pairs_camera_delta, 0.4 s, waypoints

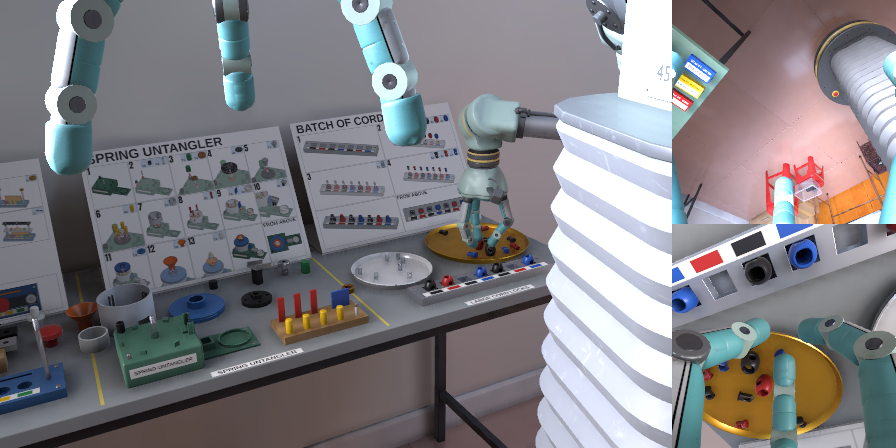R 286 29 1286, 5 94 34, -90 -10 42, 25, tips 0 -21 146, 17 10 146, -17 10 146. L -46 -54 318, 5 94 34, -15 -33 93, 142, tips 0 82 147, 71 -41 147, -71 -41 147. Base. Camera 553, -5 -94 -34

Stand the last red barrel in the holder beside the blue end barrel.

R: position x=+7 y=-16 z=+41 rotation rx=+2.8 ry=+45.4 rz=+17.0 grip=+1 thumb thumb_x=+0 thumb_y=+0 thumb_z=+0 index index_x=+0 index_y=+0 index_z=+0 middle middle_x=+0 middle_y=+0 middle_z=+0 | L: position x=+0 y=+0 z=+0 | base forward=+0 left=+0 turn_left=+0.0
